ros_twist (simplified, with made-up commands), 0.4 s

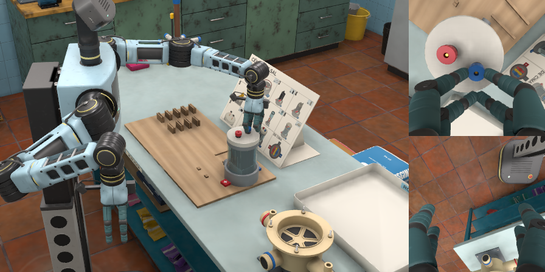R 132 -491 318, 0 0 -100, 0 100 0, 112, tips 19 -66 131, 19 66 131, -19 66 131, -19 -66 131. L 592 77 226, -1 0 -100, 44 90 0, 17, tips 18 16 130, 19 -18 131, -19 -5 127, -19 6 127. Base. Camera 248 -1570 1248, 8 84 -53, 100 -10 0

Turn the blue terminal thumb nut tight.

right_twist: {linear: {x: 0.000, y: 0.000, z: 0.000}, angular: {x: 0.00, y: 0.00, z: 0.00}}
right_gripper: {position: 0.112}
right_thumb: {thumb_x: 0.000, thumb_y: 0.000, thumb_z: 0.000}
right_index: {index_x: 0.000, index_y: 0.000, index_z: 0.000}
right_middle: {middle_x: 0.000, middle_y: 0.000, middle_z: 0.000}
right_ring: {ring_x: 0.000, ring_y: 0.000, ring_z: 0.000}
left_twist: {linear: {x: -0.024, y: -0.015, z: -0.003}, angular: {x: 0.01, y: 0.00, z: -1.55}}
left_gripper: {position: 0.003}
left_thumb: {thumb_x: 0.000, thumb_y: 0.000, thumb_z: 0.000}
left_index: {index_x: 0.000, index_y: 0.000, index_z: 0.000}
left_middle: {middle_x: 0.000, middle_y: 0.000, middle_z: 0.000}
left_ring: {ring_x: 0.000, ring_y: 0.000, ring_z: 0.000}
cmd_vel: {linear: {x: 0.000, y: 0.000}, angular: {z: 0.000}}
